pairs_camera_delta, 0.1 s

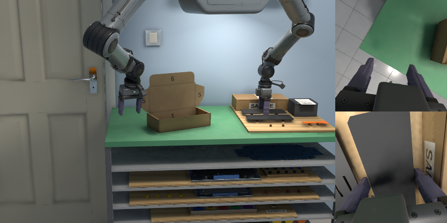R 506 -8 2217, 0 97 26, -3 -26 97, 94. L -166 -3 1824, -13 85 51, 90 -11 42, 70. Base. Camera 1442, 0 -97 -25

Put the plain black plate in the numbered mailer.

R: position x=+0 y=+0 z=+0 grip=-3 | L: position x=+0 y=+0 z=+0 | base forward=+0 left=+0 turn_left=+0.0
